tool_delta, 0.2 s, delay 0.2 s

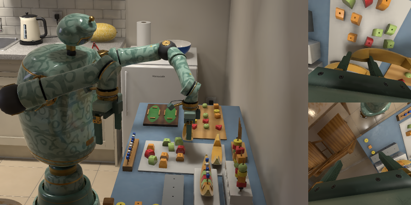R -140 591 1235, 0 100 0, 41 0 91, 110. L 155 805 1672, 0 100 -2, 7 2 100, 49. Base. Camera 1721, 0 37 93, 100 -1 0

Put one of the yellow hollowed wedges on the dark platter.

R500500500500500500500 L525596491499500501496 B500500500
